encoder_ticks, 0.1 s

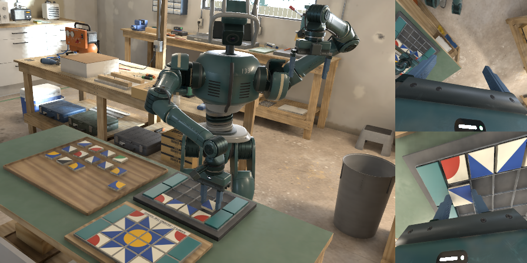R joints 85 14 -102 60 -87 76 83, 569 -91 50, -1 1 -100, -61 -79 0, 47. L joints 157 47 -119 99 -45 107 -132, 349 242 458, 1 0 -100, 0 100 0, 110. Torso joints 425. Base. Camera 1681 -238 750, -93 7 -37, 5 100 7
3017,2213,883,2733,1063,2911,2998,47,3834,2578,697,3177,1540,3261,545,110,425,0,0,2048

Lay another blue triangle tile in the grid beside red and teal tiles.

3011,2211,881,2726,1061,2905,2993,30,3834,2578,698,3176,1540,3261,545,110,425,0,0,2048
